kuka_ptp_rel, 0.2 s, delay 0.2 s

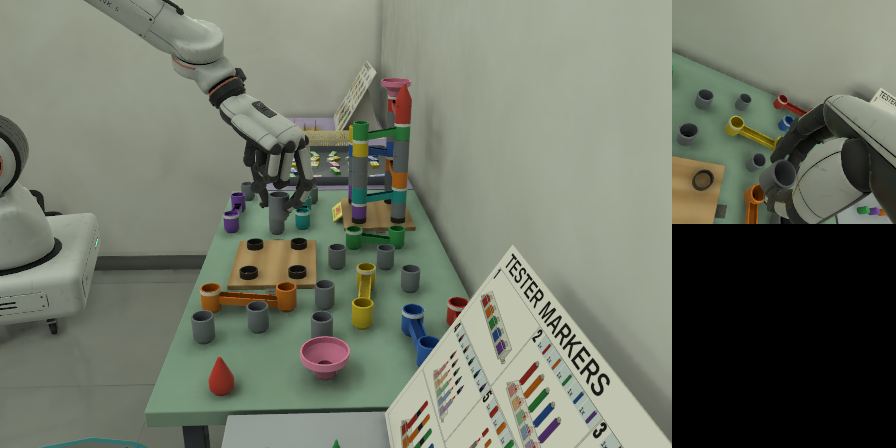R joints -4 -8 133 -54 38 62, 526 -35 205, -1 -1 -100, 82 -57 -1, 28, tips 22 40 176, 34 90 178, 9 90 177, -15 61 80, -32 60 72. Torso joints 528. Base. Camera 359 -988 556, 26 89 -38, 96 -28 0

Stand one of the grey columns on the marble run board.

PTP_REL {A1 1.50, A2 1.35, A3 0.39, A4 8.93, A5 -6.06, A6 -11.37}
GRIP(13.9)
